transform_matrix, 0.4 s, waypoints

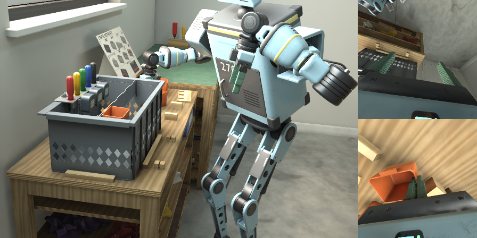R 187 -555 69, -1 0 -100, 98 19 -1, 3. L 368 249 365, 16 -13 -98, 63 78 0, 110. Base. Camera 1262 1123 703, -57 -74 -36, -81 59 5
right matrix: -0.185 0.983 -0.009 0.187 0.983 0.185 0.000 -0.555 0.001 -0.009 -1.000 0.069; gripper: 0.003
left matrix: -0.763 0.625 0.161 0.368 0.612 0.780 -0.128 0.249 -0.206 0.001 -0.979 0.365; gripper: 0.110
base: 0.000 0.000 0.000

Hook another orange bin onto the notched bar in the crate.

right matrix: -0.186 0.983 -0.009 0.196 0.983 0.186 -0.001 -0.548 0.000 -0.009 -1.000 0.098; gripper: 0.000
left matrix: -0.765 0.623 0.162 0.367 0.610 0.782 -0.127 0.249 -0.206 0.001 -0.979 0.364
base: 0.000 0.000 0.001
